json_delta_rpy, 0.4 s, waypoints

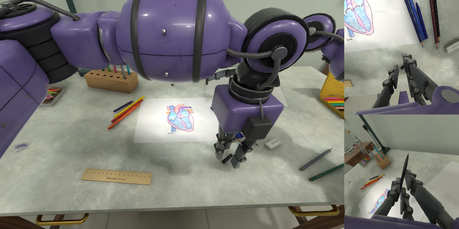R 738 -143 124, 50 68 -53, 43 -73 -53, 7. L 477 -138 35, -1 0 -100, 9 -100 0, 18. Camera 263 -2 347, 75 -2 -67, -3 -100 0

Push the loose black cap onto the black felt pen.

{"right": {"position": {"x": -0.3, "y": -0.2, "z": 0.3}, "grip": 0.00}, "left": {"position": {"x": 6.3, "y": 1.2, "z": -19.1}, "rotation": {"roll": 0.0, "pitch": -0.3, "yaw": 0.1}}}
